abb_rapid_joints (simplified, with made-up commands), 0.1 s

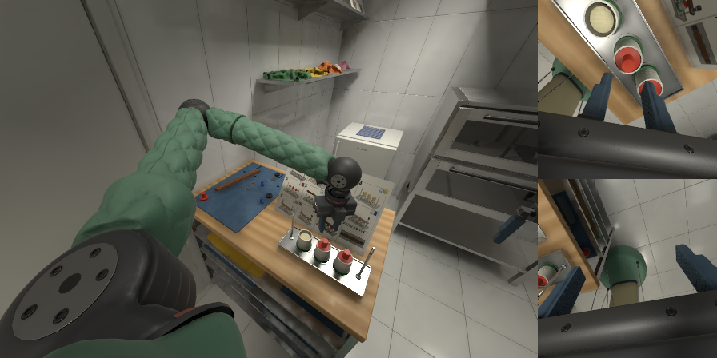R joints 92 53 -81 119 -84 98 -114, 669 -214 1200, 0 0 -100, 0 -100 0, 110. L joints 101 54 -106 135 -91 80 127, 549 179 1080, 1 0 -100, 73 -69 1, 36. Torso joints 765. Base. Head 42 34. Camera 130 59 1542, 61 55 -57, 67 -74 -1
T_ROB_R: MoveAbsJ [92.4,52.8,-81.3,118.5,-84.0,98.4,-113.7], v10, fine, tool0;
T_ROB_R: g_MoveTo 110.0;
T_ROB_L: MoveAbsJ [101.3,53.8,-105.6,134.6,-90.6,80.4,126.7], v10, fine, tool0;
T_ROB_L: g_MoveTo 35.9;
Set_torso [765.4];
Set_base [0.0,0.0,0.0];
Set_head [42.0,34.2];

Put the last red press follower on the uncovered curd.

T_ROB_R: MoveAbsJ [92.4,52.8,-81.3,118.5,-83.9,98.4,-113.7], v10, fine, tool0;
T_ROB_L: MoveAbsJ [105.0,56.5,-103.4,135.1,-85.4,83.3,124.1], v300, fine, tool0;
